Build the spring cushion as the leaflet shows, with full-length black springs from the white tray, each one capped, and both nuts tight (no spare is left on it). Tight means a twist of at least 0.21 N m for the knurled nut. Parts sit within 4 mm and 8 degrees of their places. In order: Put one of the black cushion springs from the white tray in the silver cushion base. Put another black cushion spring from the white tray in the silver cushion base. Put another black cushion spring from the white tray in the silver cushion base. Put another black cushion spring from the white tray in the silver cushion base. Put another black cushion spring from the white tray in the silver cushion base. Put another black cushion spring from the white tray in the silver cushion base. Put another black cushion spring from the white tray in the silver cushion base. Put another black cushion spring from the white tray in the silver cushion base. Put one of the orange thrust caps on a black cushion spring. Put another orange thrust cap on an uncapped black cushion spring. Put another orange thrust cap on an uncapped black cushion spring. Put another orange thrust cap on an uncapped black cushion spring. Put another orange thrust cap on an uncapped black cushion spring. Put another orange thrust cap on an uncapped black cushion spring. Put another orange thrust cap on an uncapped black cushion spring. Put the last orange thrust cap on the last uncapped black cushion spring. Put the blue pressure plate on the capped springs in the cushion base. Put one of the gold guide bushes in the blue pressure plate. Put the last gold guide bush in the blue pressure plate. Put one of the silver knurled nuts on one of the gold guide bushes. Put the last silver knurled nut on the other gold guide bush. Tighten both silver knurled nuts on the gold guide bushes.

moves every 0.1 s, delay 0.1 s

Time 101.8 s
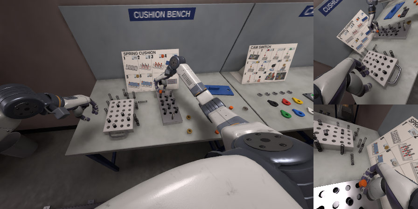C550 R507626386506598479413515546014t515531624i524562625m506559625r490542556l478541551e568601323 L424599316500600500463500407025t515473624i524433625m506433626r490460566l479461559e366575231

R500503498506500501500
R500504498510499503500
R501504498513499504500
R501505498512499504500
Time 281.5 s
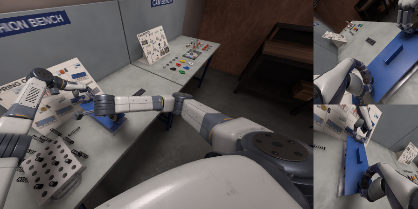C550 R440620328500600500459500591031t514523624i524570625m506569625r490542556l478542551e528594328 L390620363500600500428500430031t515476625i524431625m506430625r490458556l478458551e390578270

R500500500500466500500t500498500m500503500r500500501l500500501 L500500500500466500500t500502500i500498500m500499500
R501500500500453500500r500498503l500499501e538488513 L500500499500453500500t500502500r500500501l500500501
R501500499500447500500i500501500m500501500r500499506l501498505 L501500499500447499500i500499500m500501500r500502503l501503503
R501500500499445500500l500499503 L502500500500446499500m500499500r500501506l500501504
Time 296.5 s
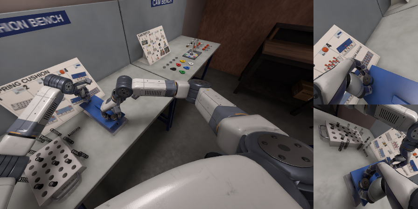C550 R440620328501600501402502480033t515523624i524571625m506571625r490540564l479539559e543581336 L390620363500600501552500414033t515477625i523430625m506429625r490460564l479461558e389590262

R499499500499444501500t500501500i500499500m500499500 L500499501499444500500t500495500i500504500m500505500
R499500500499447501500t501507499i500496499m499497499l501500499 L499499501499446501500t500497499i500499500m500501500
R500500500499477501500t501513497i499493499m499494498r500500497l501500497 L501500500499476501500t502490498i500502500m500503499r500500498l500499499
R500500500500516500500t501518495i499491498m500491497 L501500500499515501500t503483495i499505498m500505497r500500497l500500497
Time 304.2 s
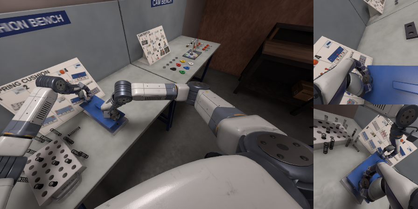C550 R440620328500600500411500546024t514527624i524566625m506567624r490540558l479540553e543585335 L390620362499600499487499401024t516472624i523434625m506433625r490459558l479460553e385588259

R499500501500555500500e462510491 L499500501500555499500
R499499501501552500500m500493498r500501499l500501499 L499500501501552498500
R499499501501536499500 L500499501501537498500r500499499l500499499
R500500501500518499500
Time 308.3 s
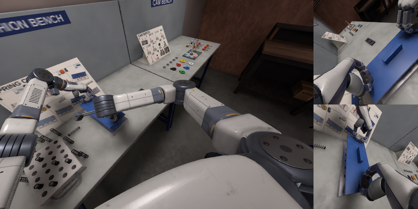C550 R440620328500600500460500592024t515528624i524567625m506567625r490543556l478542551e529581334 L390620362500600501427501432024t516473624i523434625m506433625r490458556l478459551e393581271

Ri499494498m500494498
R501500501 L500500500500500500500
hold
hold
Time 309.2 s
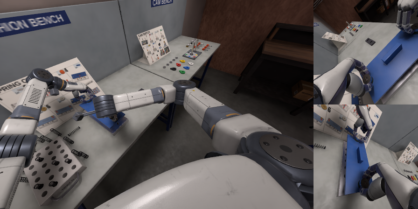C550 R440620328500600500460500592024t516528624i524567625m506567625r490543556l478542551e529581334 L390620362501600501427501432024t516472624i523434625m506433625r490457556l478459551e393581271

Rt500511497i499495499m500495498 L501500501t498488497i500504499m500506498
Rt500504499i500498499m500498499 L501500502499499501500t499496499i500501499m500502499
R500500501t500499500i500501500m500501500 Lt500501500i500499500m500499500
R500500501500496500500t500497500i500503500m500503500 L501500501499496500500t500503500i500497500m500497500
R500500501500480500500t500495500i500505500m500505500 L501500501500481500500t500504500i500495500m500495500
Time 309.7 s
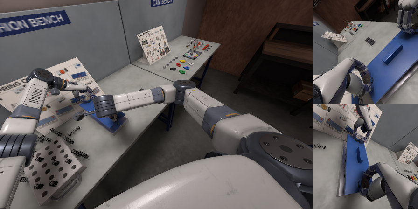C550 R440620328500600500460500592027t516526625i524568625m506568625r490543556l478542551e529581334 L390620362500600500428500431027t516475624i524433625m506432625r490457556l478459551e393581271

R500500500500463500500t500494500i500505500r500499504l500498504 L501501500500463500500e496538475
R500500499500449500500t499496500i500502500l500499503 L501501499500449500500e502547473
R501500499500443500500t499499500r500498507l501498505 L500500499500443500500t500501500r500501501l500501501
R501500500499442501500r500500504l501499503e532478509 L500499500500443500500r500502504l501503503
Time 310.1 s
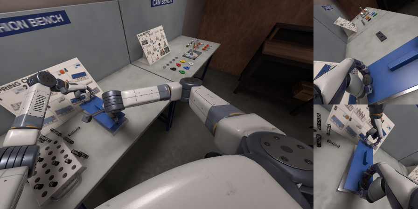C550 R440621328501600500422501562037t515520625i524573625m506572625r490542559l478540554e541578337 L390620362500600500468500405035t516478624i524428625m506427625r490457556l478459551e393595262

R500500500499446501500r500500504 L500500501501446501500i500499501r500501503l501502505
R499499500499449501500t500506500i499496500m500495500r500499504l500500504 L500500501500449501500t499495500i500503501m500505500r500501508l501501508
R499499499499451501500r500499503 L500501501500451501500r500501507
R500499500499451501500t500506500i500496500m500495500 L500500500500451500500i500506500m500505500
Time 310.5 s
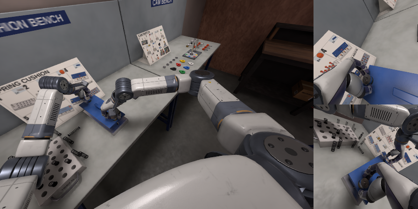C550 R440620328501600501400501498032t515523625i524571625m506570625r490540565l478539558e546571339 L390620362500600500536500407031t515476624i524429626m506430625r490459563l479461558e398600262

R500500500499450501500t500504500i500496500m500499500 L501501500500450500500t500499500i500502500m500501500
R499500500499447500500t500500499 L500500501499447500500t501494499i499503499m500503499r500500499l500500499
R499500499499453501500t500505499i499498500m500497499 L501500500499453501500t502487497i499506498m500505498r500500497l500500497
R499500500500487501500t501512497i499496499m500493498r500500497l501500498 L501500500499487501500t502484495i499508498m500507497l501500497
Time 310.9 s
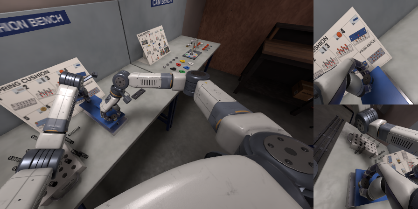C550 R440620328501600500422501437027t515526624i524568625m506568626r490540566l478539560e536574338 L390620362501600501586500449027t514474624i524433625m506432625r490460565l479461559e408599271

R500500500500522500500t501519495i499494498m500491497e518496503 L501500500499523501500i499506498r500500497
R500500500501545500500t500518495m500493497r500500497l501500497 L500500499499545500500t503484496i499508498m500509497r500500497l501499497
R500500499500549500500t500512497i500496499m500494498r500500497 L500500500499550500500i499509498
R500500499500549501500t500513497m500493498l501500498e520504500 L500500500500550500500r500500497l500500498
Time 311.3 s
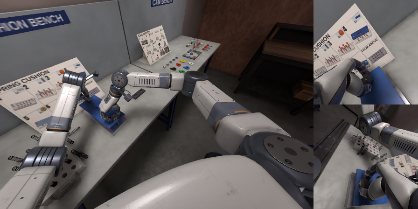C550 R440620328501600500409501459024t515527624i523567625m506567625r490540563l479539557e544572339 L390620362500600500570500429025t515472624i524433625m506433625r490460561l479460556e402601266

R500500500500549501500t501516496i499495499m500492498r500500497l501500498e511520495 L501500501500549500500r500499497l500500498
R499500500500536501500t502517495i499494499m500491497l500500498 L501500500501535499500
R499499501500519501500r500501497l500500498 L501500500500518499500m499507498r500499498l500499498
Rl500500498
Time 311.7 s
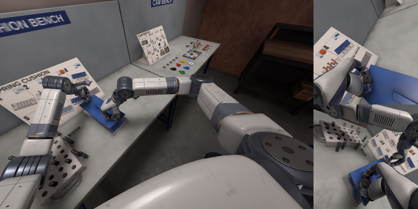C550 R440621328500600500401500511024t514527624i524566625m506567625r490540560l479540554e547577338 L390620362500600500523500403024t515473624i524433625m506433625r490459558l479460553e396600261

Rr500501498l500501498
Lr500499499l500499499
R500500501500507499500t502516496i499495499r500501498l500501499 L500500500500506500500
R500500500500525499500t502515496i499496499m500492498l500501499 L500500500500524500500
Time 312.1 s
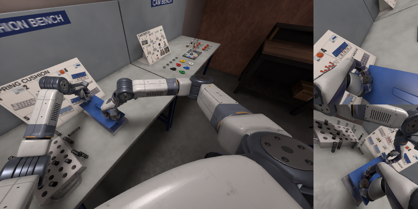C550 R440620328499600500401499514024t515527624i524566625m506567625r490541557l478541552e546577338 L390620362500600500521500402024t515473624i524434625m505433625r490458557l478459552e395600261

R500500500500541499500r500501499l500501499 L500500500500541500500t501484496i499508498r499499499
R499500500500551500500r499502499 L500500500500551500500
R499500501500552500500t502514496m499492497 L500500500500552500500
R500500501500551500500t502513497m499493497 L501500501500551500500t500485496
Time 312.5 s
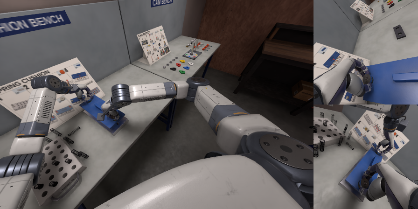C550 R440621328500600500421500561024t515527624i524567625m507567626r490543556l478542551e539582336 L390620362500600500469500405024t515473624i524434625m505433625r490458556l478459551e393592264

R500500501500545500500i499496499 L500500501500545499500t500486496i499507498m501506498
R500500501500530499500 L501500501500529499500
L501500500500513500500t500487496i499506498m501505498
hold
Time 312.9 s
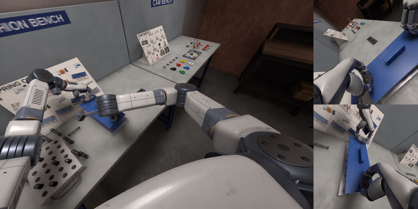C550 R440620328499600500460500592025t515527625i524566625m506567625r489543556l478542551e529585332 L390620362501600500428500431024t515473624i524434625m506434625r490458556l478459551e396582273

Lt500485496
Lt500483496i498507499m500506498
Rt501508498i500498499m500497499 Lt500491498i499504499m500504499
Rt500501500i500499500m500499500 L500500500t500499500i500501500m500501500
Rt500498500i500502500m500502500 L500500500500499500500t500502500i501498500m500498500
R501500500500499500500t500496500i500504500m500504500 L499500500t500504500i500496500m500496500
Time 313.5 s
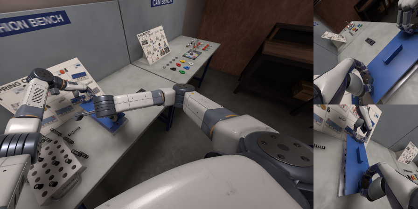C550 R440620328500600500460500592027t515525625i524567625m506567625r489543556l478542551e528585332 L390620362500600500427500432027t515475624i524433625m506433625r490458556l478459551e395582272

R501501500500491500500t500495500i500506500m500506500r500499502l500500501e508495504 L499500500500491500500t500504500i500495500m500495500
R501501500500475500500i500504500m500504500r500498504l501498503 L499501500500475500500
R500500500500460500500r501497505l500499503 L500501500500460500500r500501502l500501502
R500499499500450500500r500499506l501498505 L500501499500450500500m500499500r500502506l501502506
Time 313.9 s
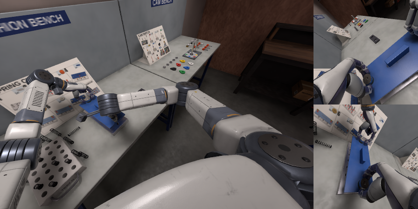C550 R440621328500600500438500578037t515520625i524572625m506573625r490541559l478540554e535583335 L389620362500600500448500415035t515479624i524428625m506428625r490458557l478459552e393589266

R501499499500445500500t500500499r500500504l500500503e536485509 L501499500500445501500i499499500r500500505
R501500500499445501500m501500500r500500504l500500503 L501500500500445500500r500500503l500500502
R500500501499448501500l500500502e519480507 L501500501501448500500r500500502l500500502
R500500501499450501500r500500502 L500501501500450500500r500500502
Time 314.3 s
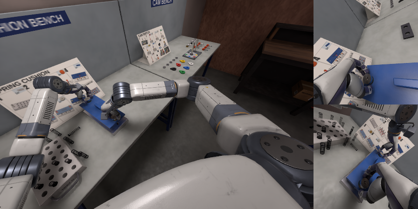C550 R440621328501600500402501520037t515520624i524572625m506573625r490540565l478540558e545577338 L389620362500600500515500401036t515479624i524427625m506428625r490459562l478460557e393598260

R499499501500451501500 L500500501500451500500r500500502
R499499501499450501500r500500501l501500501 L500500501500451500500r500500502l500500502
R499499500499449501500 L501500500500450501500
R500500500499448500500t500504500i500496500m500495500 L500500501499448501500t500494500i500505500m500505500r500501502l501500501
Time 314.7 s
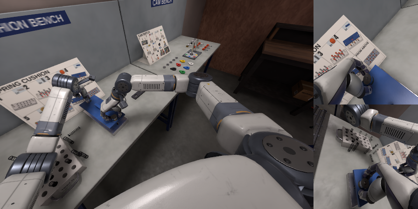C550 R440621328501600500410501457037t515520624i524572625m507573625r490540566l479540559e542575338 L389620362500600501571500430037t515479624i523427625m506428625r490459565l478461559e401600266

R500500500500446500500 L500501500499445500500
R499500500500448500500i500496500m500495500 L500500500499448500500i500505500m500505500
R499499500500465501500t500503501i500496501m499500500 L501500500499465500500t501500500i500505500m500505500
Ri500496501 Li500505500m500505500
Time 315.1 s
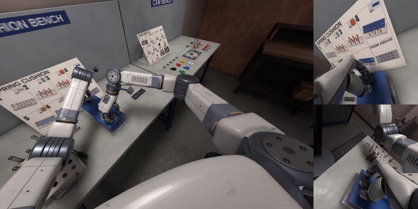C550 R440620328500600500453500412029t515524624i524568625m506568626r490540566l479540559e528575335 L389620362500600501599500485028t514476625i524433626m506433626r490460566l479461560e413594277

Rt500498500i500495500m500501500 Li500506500m500501500
R500500500500500499500t501508498i499495498m500495499r500500499 Lt501488498i500503499m500504498
R500501500t502521494i498489496m500489496r500500497l500500498 Lt502474492i499509496m500510495r500500497l500500498
Rt503532489i498484494m499485494 Lt503462485i497516493m499517492
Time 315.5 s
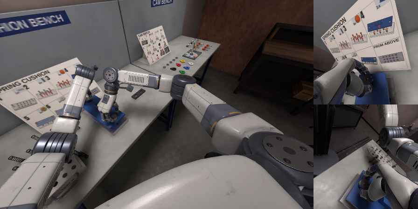C550 R440620328500600500455500411025t515526624i524566625m506566625r490540565l479540559e527575335 L390620362500600500599500488025t515475625i524435625m506434625r490460565l479461559e414593278

Rt503532488i498483494m499485494r500500497l501500497 Lt502471490i498514495m499514494r500500497l501500497
Ri498482494r500500497 Lt501474491i498513496m499513495r500500497
Rt503532488i497482494m500484494r500500497l501500498 Ll501500498
R500500500500505500500t503532487m500484493r500500497l500500498 L500500500500506500500r500500497l500500498
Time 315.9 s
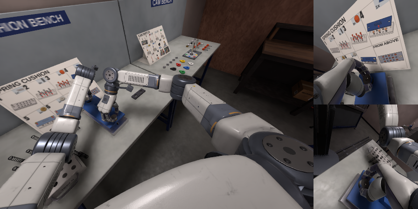C550 R440621328500600500455500411023t516527624i525564625m505566625r490540561l479540556e527575335 L390620362500600500599500488024t515473624i524435625m506434625r490460562l479461556e414593278

R500500500500516500500t503535485i496481493m500483492r500500497l500500498e516499504 L500500500500518500500
R500500500500526500500l500500498 L500500499500530500500t501473490m500514494r500499497l500500498
R500500500500531500500r500501497l500501498 L499500499500535500500t501474491m500513494r500499497l500499498e474515476
R499500500500532501500l500501498 L499500499500536500500t501471489i498515495m500515493l500499498
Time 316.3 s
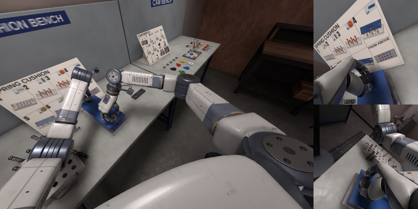C550 R440621328501600500433500426022t516527624i524564625m505566625r490540558l479540553e534575337 L390620362500600500591500458024t516473624i524435625m506434625r490459558l479460553e408598272

R499500501500532501500 L499500500500536500500t501468487i497517494m499517493r500499498l500499498
R500500501500531500500 L500500500500537500500t502464485i497519493m499518492
R500500501500531500500r499501499l500501499e519493503 L499500500500537500500r500499499l500499499
R500500501500531500500 L499500499500536499500t501465485r499498499l500499499
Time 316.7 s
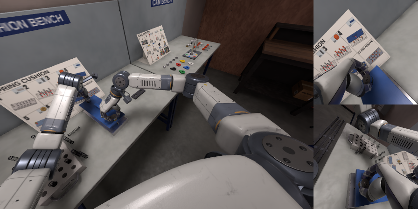C550 R440620328500600500409500459022t515528624i524564625m505566625r490541557l478541551e542575338 L390620363499600500562500421023t516473624i524435625m505435625r490459556l478459551e400600265

R500500501500531500500 L499500499500536499500
R500500501500526500500t502535485r500502499 L499500499500530499500
R500499501500516500500 L499499500501518500500
hold
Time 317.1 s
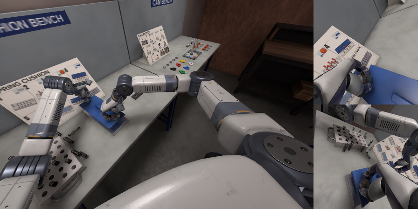C550 R440621328500600500400500491022t514528624i524564625m505566625r490543556l478542551e546573339 L390620362500600500528500404022t517472624i524435625m505435625r490457556l478458551e395599261

Lt498466485
hold
L499500500
R500500502501505500500 L499500500499504500500
R500500502501512500500 L499500500499509500500
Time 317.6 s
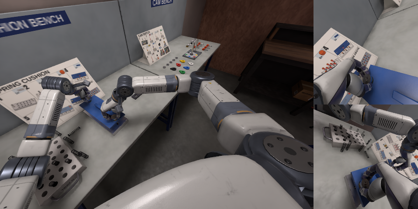C550 R440621328500600500400500494022t514528624i524564625m505566625r490543555l478542551e546573339 L390620362500600501526501404022t515472624i524435625m505435625r489457556l478458551e395600261

R500500502500517500500 L499500500500514500500
R500499502500519500500e500497501 L500500500500515499500
R500499502500520500500 L500500500500515499500t498466485
R500499502500520499500 L500499500500515500500
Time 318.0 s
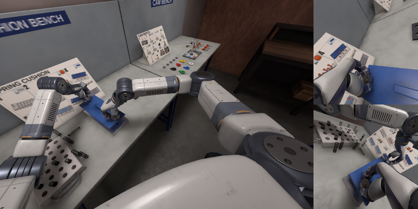C550 R440620328499600500401499517022t513528624i524564625m505566625r490543555l478542551e546573339 L390620362500600500509500400022t515472624i524435625m505436625r489457556l478458551e394598260

R500500502500520499500 L500499500500515500500
R501500502501520499500t506534485m500481492 L500499500500515500500
R501500502501520500500 L500500500500515500500
R501500502500520500500 L500500500500516500500
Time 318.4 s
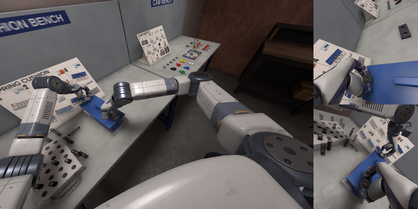C550 R440620328499600500409499541022t514528624i524564625m505566625r490543555l478542551e544575338 L390620362500600500490500401022t515472624i524434625m505436625r489457556l478458551e393596261

R501500502500519499500 L500499500500515500500
R501500502500519499500 L501499500500515500500
R501499502501515499500 L501499500500511500500
L501499500500507500500
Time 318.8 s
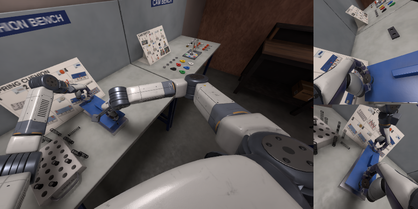C550 R440620328499600500421499561022t514528624i524564625m505566625r490543555l478542551e541577337 L389620362500600500472500404022t515472624i524434625m505436625r489457556l478458551e392594262

R502499502500503499500
hold
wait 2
Lt498467486i497521492
L502499500
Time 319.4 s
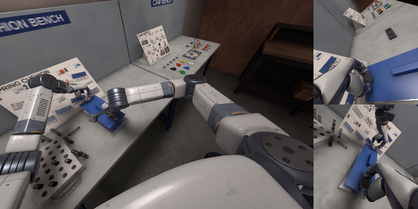C550 R440620328499600500422500563023t514527624i524564625m505566625r490543555l478542551e540577337 L390620362500600500470500404022t515472624i524434625m505436625r489457556l478458551e392594262

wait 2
R502500501500507499500 L502499500500503500500
R502500501500514499500 L502499500500505500500
R501500501500518499500e486501498 L502499500500506500500
R501499501500519500500t508535485m501482492 L502499500500506500500
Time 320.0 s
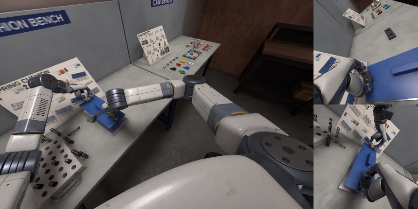C550 R440620328500600500429500571022t512528624i525564625m505566625r490543555l478542551e537577337 L390620362500600500468500405022t515472624i525435625m505436625r489457556l478458551e392593263

R502499501501519500500 L502499500500506500500t497466485
R502500501500519499500 L502499500500506500500
R501500501500519499500 L502498500500507500500
R501500501500518499500 L502498500500506500500
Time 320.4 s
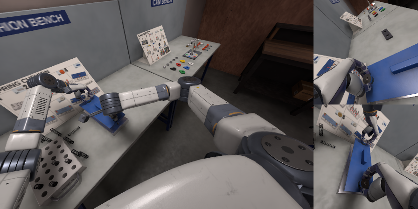C550 R440620328499600500448500585022t512528624i525564625m507566625r490543555l478542551e532579335 L390620362500600500462500408022t514472624i525435625m504436625r489457556l478458551e393592264

R502499500500513500500t511535485 L502499500500505500500
hold
hold
hold
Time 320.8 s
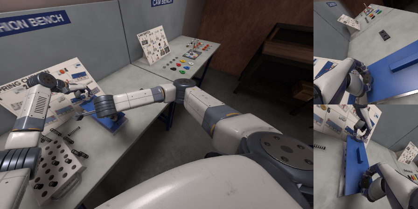C550 R440620328499600500461500592022t512528624i525564625m507566625r490543555l478542551e529580334 L390620362500600500458500409022t514472624i524435625m504436625r489457556l478458551e393592264

R501500500t507522493i497488497m499489496 Lt497479493i498513496m501510496
R501500500500499499500t501504499i499498499m500498499 Lt499496499i500502499m500502499
Rt500498500i500502500m500502500 Lt500502500i500498500m500498500
Rt500497500i500504500m500503500 Lt500503500i500496500m500496500
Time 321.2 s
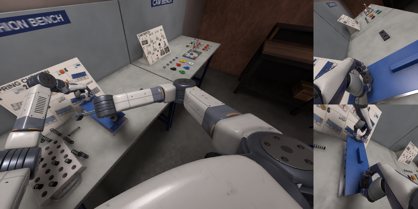C550 R440620328500600500460500592026t512525624i525565625m507567625r490543555l478542551e529580334 L390620362500600500457500410025t515474624i525434625m504435625r489457556l478458551e393592264

R501500500500499500500t501493500i500507500m500507500r500499501l500499501 Lt500507500i500492500m500492500r500501501l500501501
R500500500500496500500t502494500i499507500m500507500r500499502 L500499500t500508500i499492500m501490500r500501502
R500500500500478500500t502497500m500503500r500498506l501498505e518492506 Lt500506500i499495500m501493500r500502506l501502505
R500500500500459500500i499501500m499500500r500499504l501499504 L499500500t500502500m502498500r500501504l501501503
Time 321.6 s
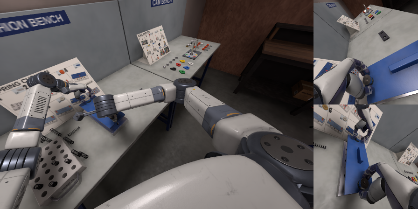C550 R440621328500600500452500588039t514520624i524573625m507574625r490542558l478540553e531579335 L390620362500600501457500410042t514482624i524425625m505425625r490459558l478460553e393591265

R501499500500446500500r500499507 Lt501499500l501501506
R501500500499443500500t501501500l501499503 Lr501502503
R500499500499445501500r500499504e530483507 Lr501502504l501501504
R499499500499448501500r500500502l500499503e518479506 Lr500501503l500500502
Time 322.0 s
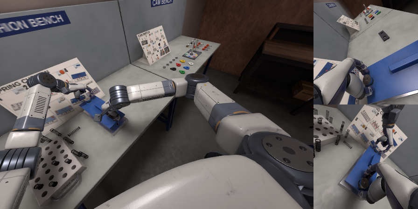C550 R440621328502600500407501536037t515520624i524573625m506573625r490540565l479539557e544574338 L390620362500600500457500410041t515481624i524425625m506425625r490461563l479461559e392591264

R499499500500451501500r500500501 Ll500500501
R499499500499452501500 Lr500499501
R500500501499453501500t500504500i500495500m500495500 Lr500499501
R499500500499452501500 Lr500499501
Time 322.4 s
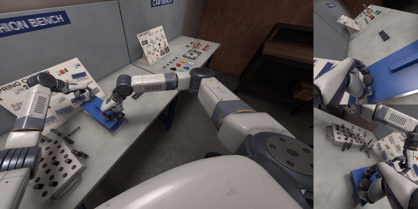C550 R440621328501600500403501474035t515521624i524572625m506572625r490540566l479538559e544570339 L390620362500600500457500410041t515481624i524425625m506425625r490460565l478461560e392591264

R499500500499451501500i500495500m500495500
R499499499499464501500t500503501i500495500m500495500
Ri500494500m500495500
Rt500504499i500497499m500498499
